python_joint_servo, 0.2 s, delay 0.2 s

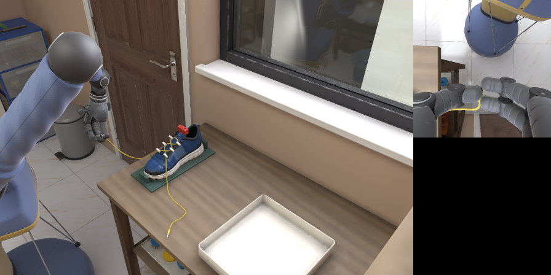R joints 141 22 -115 131 -50 45 95, 450 -5 113, -22 0 -97, -29 96 7, 0, tips 0 -12 159, 15 8 160, -15 8 160. Torso joints 399. Base. Camera 374 -1256 961, 33 74 -59, 91 -42 -2
arm.servo_j([2.460, 0.384, -2.001, 2.282, -0.878, 0.788, 1.660])
arm.gripper.move(0.000)
arm.move_thumb(0.000, -0.012, 0.159)
arm.move_index(0.015, 0.008, 0.160)
arm.move_middle(-0.015, 0.008, 0.160)
torso.move(0.399)
base.move(0.000, 0.000, 0.000)

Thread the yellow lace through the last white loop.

arm.servo_j([2.505, 0.429, -2.092, 2.428, -0.908, 0.590, 1.165])
arm.move_thumb(0.000, 0.000, 0.151)
arm.move_index(0.015, -0.001, 0.155)
arm.move_middle(-0.015, -0.002, 0.154)
